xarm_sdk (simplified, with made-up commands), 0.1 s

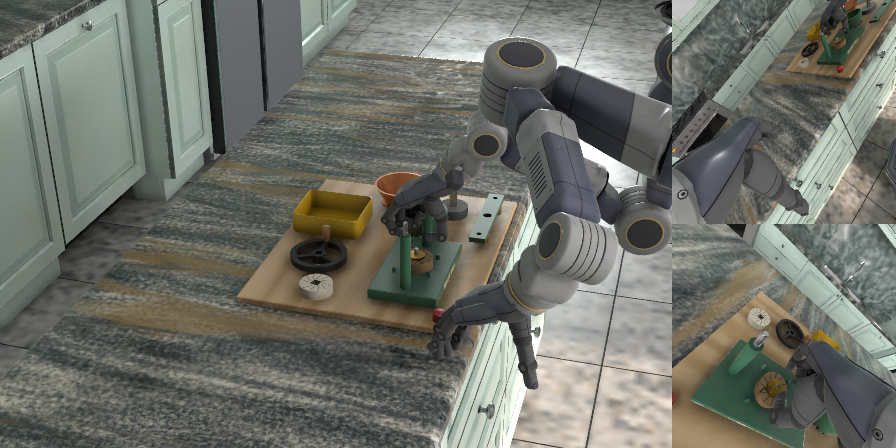R 498 -220 963, -1 0 -100, 98 -20 -1, 20, tips 16 23 106, 17 71 107, 7 44 74, -10 40 65, -21 39 59. L 369 290 1084, 0 0 -100, -82 57 0, 96, tips 15 12 123, 21 -105 124, 4 -106 125, -13 -107 122, -28 -104 102. Base. Camera 384 1392 1865, 14 -87 -47, -99 -14 -3
right.set_servo_cartesian([498.2, -220.2, 963.1, -179.6, 0.1, 78.5])
right.set_gripper_position(176)
right.move_thumb(16.3, 22.6, 106.0)
right.move_index(17.0, 71.4, 106.8)
right.move_middle(6.6, 43.6, 73.6)
right.move_ring(-9.8, 40.3, 65.1)
right.move_little(-21.0, 38.9, 58.8)
left.set_servo_cartesian([368.7, 290.2, 1084.0, 179.8, 0.1, -125.0])
left.set_gripper_position(850)
left.move_thumb(15.1, 12.3, 123.0)
left.move_index(21.1, -105.3, 124.3)
left.move_middle(4.0, -106.4, 125.0)
left.move_ring(-12.5, -106.9, 121.6)
left.move_little(-28.1, -104.4, 102.2)
base.move(0.0, 0.0, 0.0)

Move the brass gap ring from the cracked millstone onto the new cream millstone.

right.set_servo_cartesian([498.3, -219.3, 960.5, -179.7, 0.0, 78.6])
right.set_gripper_position(208)
right.move_thumb(16.6, 19.5, 106.7)
right.move_index(16.0, 73.4, 107.9)
right.move_middle(6.3, 43.6, 74.8)
right.move_ring(-9.8, 40.3, 66.6)
right.move_little(-21.0, 38.9, 60.3)
left.set_servo_cartesian([368.8, 290.1, 1084.0, 179.8, 0.2, -125.0])
left.move_thumb(15.1, 12.0, 123.1)
left.move_index(21.1, -105.7, 124.2)
base.move(0.0, -0.1, 0.0)
